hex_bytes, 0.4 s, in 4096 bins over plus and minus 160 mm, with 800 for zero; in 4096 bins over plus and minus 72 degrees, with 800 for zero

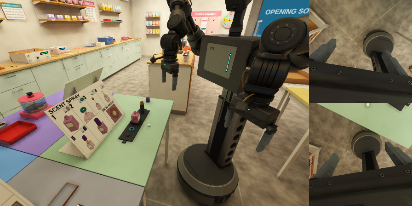R 74 284 709, 0 100 0, -37 0 93, 110. L 283 318 345, 0 100 0, -37 0 93, 110. Base. Camera 592, -1 49 87, 100 1 0

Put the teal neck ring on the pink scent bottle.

80680C8078008008000008088098008008008000008D7808888
